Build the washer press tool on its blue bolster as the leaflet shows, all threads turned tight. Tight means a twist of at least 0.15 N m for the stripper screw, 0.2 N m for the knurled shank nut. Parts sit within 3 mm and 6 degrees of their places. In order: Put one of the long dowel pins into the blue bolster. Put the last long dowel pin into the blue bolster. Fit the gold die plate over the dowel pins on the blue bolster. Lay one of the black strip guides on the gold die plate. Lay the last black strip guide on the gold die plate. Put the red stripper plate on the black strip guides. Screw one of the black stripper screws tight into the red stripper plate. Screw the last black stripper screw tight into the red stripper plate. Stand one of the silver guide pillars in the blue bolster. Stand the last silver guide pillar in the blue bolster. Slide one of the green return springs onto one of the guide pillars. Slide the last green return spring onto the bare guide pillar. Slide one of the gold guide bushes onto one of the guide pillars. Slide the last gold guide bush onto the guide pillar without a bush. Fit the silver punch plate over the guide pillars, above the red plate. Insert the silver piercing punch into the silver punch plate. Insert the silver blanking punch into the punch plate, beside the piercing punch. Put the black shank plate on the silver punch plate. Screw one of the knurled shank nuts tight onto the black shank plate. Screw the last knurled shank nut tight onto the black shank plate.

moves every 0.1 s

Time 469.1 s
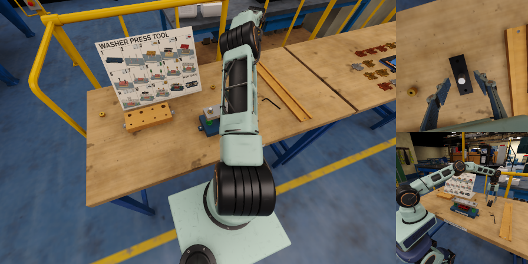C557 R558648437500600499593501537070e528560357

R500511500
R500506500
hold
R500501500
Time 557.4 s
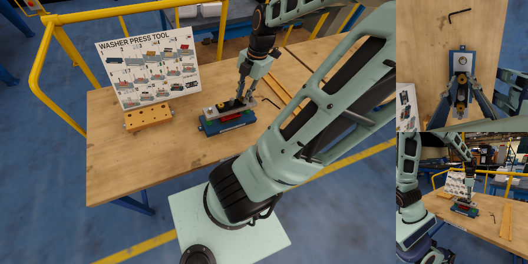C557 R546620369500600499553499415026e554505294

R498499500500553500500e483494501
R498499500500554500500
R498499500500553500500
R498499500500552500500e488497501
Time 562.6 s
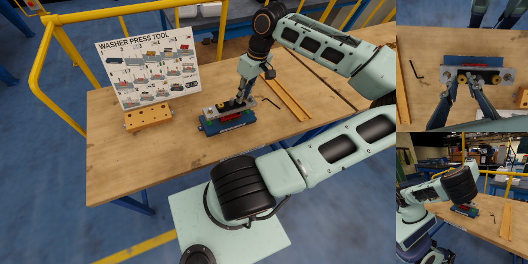C557 R546620369500600500421500439026e602558302

R499500500499502501500
R499500500500514500500
R499500500500529500500e498492497
R499500500500542501500
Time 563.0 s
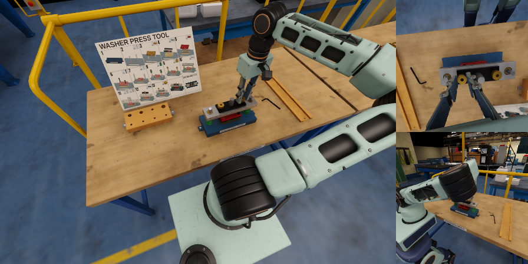C557 R546620369500600500410500457026e602556301

R499500500500550500500
R499500500500554500500e492478494
R500500500500554501500
R500500500500553501500
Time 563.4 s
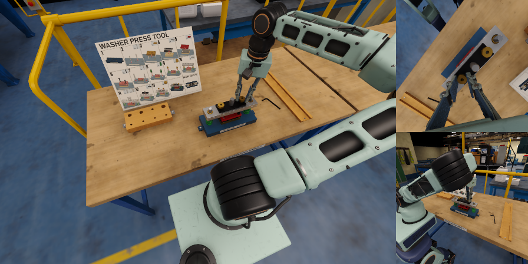C557 R545620369499600500405499532026e599546298

R500500500499554500500
R500500500499554500500e487477495
R500500500500554500500
R500500500500553500500
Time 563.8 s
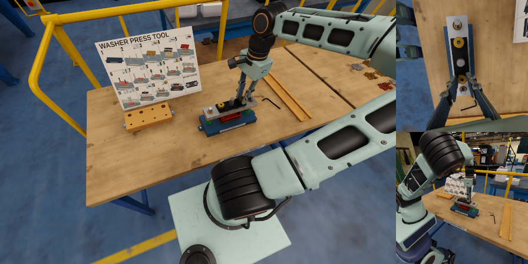C557 R545620369499600501458499591026e593536296

R500500500500553500500e483476496
R501500499500554500500
R501499499499553500500
R500499499499553500500e477477498
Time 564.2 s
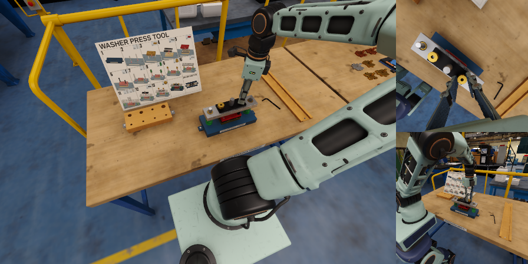C557 R545620369500600501537500593026e584525294

R500499500500553500500
R500499499499554500500
R500499499499553500500e474480500
R499499499499553500500
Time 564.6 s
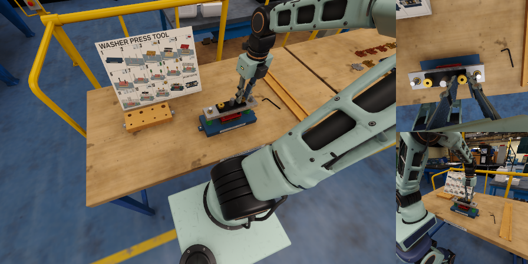C557 R546620369500600500592500539026e573515292

R499499499499553500500e474483501
R499499499499553500500
R499499499500553501500e475486501
R498499499500552501500
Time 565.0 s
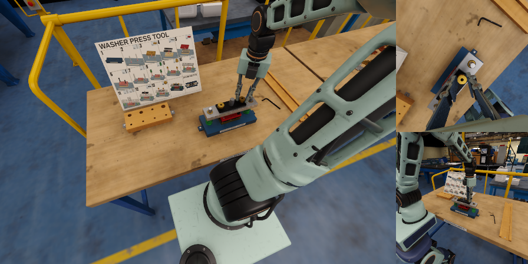C557 R546620369500600500592500460026e562508293

R498499499500553501500e477490502
R498499499500554500500
R497499499500554501500e481494502
R497499500500553501500
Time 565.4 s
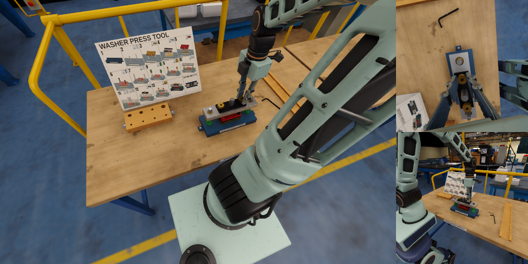C557 R546620368500600499534499406026e552505294

R497499500500552501500
R497499500500553501500e486496501
R497499500500554501500
R497499500500554501500
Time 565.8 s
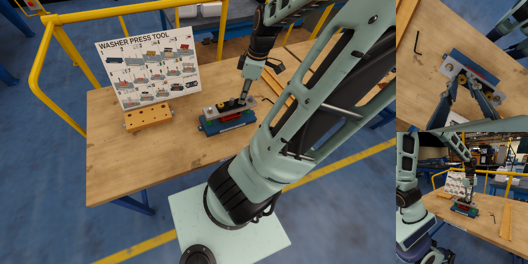C557 R546620368499600499457499410026e546503295

R497499500500553500500e490497501
R497499501500553500500
R497499501500551501500
R497499501500542500500
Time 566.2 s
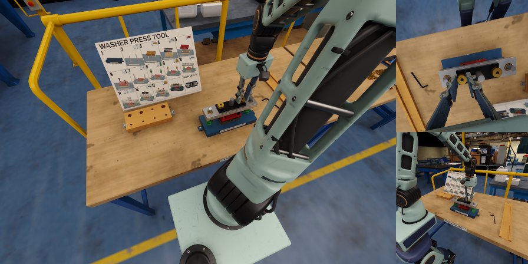C557 R546620368499600499405499468026e541502295

R498499501500530500500
R498499501500516501500e491499501
hold
hold
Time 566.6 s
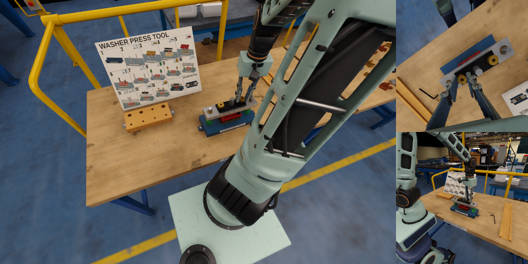C557 R546620368500600500400500496026e538501296

hold
R498499500500485500510
R498499500500469500509
R498499500500457501500
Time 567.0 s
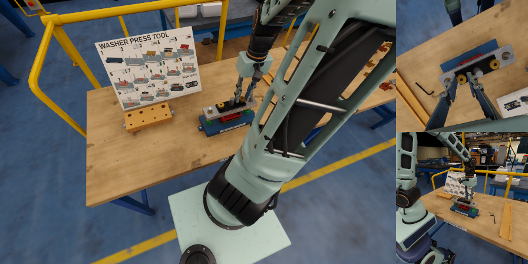C557 R545620368500600500403500475035e538501296

R500500500500449501500e510501499
R501501500501447500500
R501501500501447500500
R500500500500446500500e511503499
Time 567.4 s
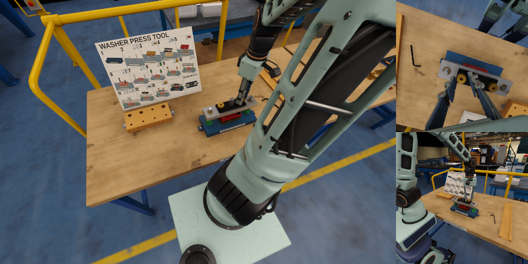C557 R545620368499600500449499414035e542502295

R500500500500447500500
R500500500500447500500
R500500500500447500500e513503499
R500500500500447500500
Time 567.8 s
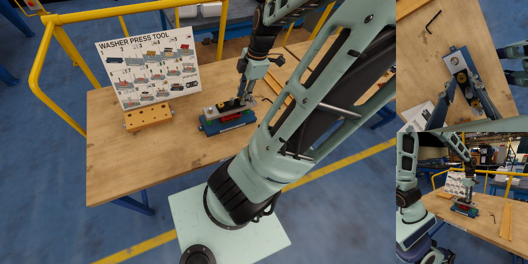C557 R545620368499600499526499404035e547503295

R501500500500447500500e516505499
R500500500500446500500
R500500500500447500500e518506498
R500500500500447500500
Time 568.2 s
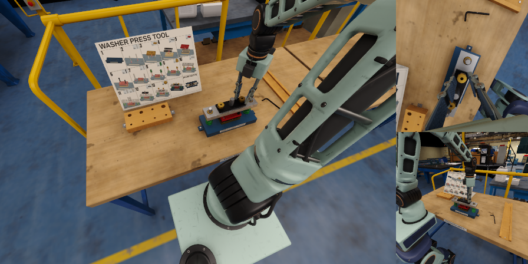C557 R545620368500600499588500452035e554505294

R500501500500447500500e522508498
R500501500500447500500
R500500500500447500500
R500500500500447500500e526514498
